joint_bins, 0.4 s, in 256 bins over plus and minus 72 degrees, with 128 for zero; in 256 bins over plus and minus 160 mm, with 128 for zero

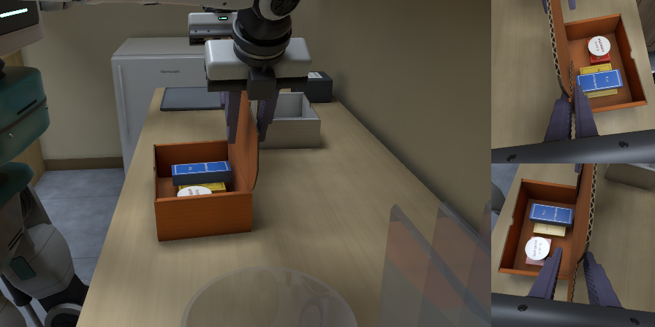R joints 107 40 -110 79 -46 70 -69, 524 -131 164, -8 52 -85, 99 14 0, 34. L joints 91 39 -84 97 -75 67 -26, 496 43 165, 7 -52 -85, -99 -14 0, 6. Torso joints 369. Base. Camera 503 -768 401, 3 91 -41, 100 -3 0

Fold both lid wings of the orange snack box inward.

127 134 129 123 128 135 120 69 128 128 128 128 128 128 128 12 128 128 128 128
